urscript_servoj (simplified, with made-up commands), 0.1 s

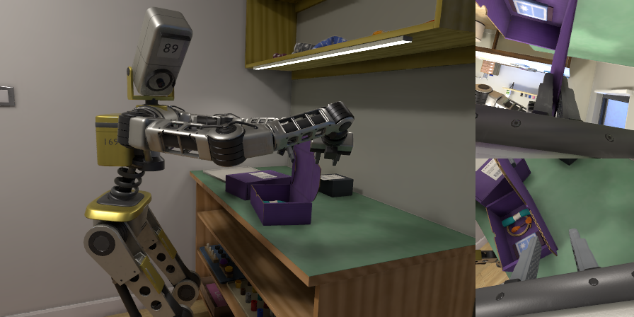R joints 84 33 -65 54 -64 82 -58, 601 -145 227, 10 75 -66, 98 -17 -5, 40. L joints 82 44 -80 73 135 -63 -67, 553 113 186, 7 -85 -53, 100 10 -2, 7. Torso joints 360. Base. Camera 325 -1144 400, 1 99 -17, 100 0 2
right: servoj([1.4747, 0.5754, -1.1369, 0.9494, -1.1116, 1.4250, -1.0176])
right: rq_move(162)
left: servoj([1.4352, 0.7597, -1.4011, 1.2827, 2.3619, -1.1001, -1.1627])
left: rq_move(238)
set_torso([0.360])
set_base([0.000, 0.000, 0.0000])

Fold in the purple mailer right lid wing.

right: servoj([1.5128, 0.6561, -1.2448, 1.0918, -1.2921, 1.2836, -0.6932])
left: servoj([1.4356, 0.7602, -1.4015, 1.2833, 2.3613, -1.0995, -1.1617])
left: rq_move(243)
set_base([0.000, 0.000, -0.0002])
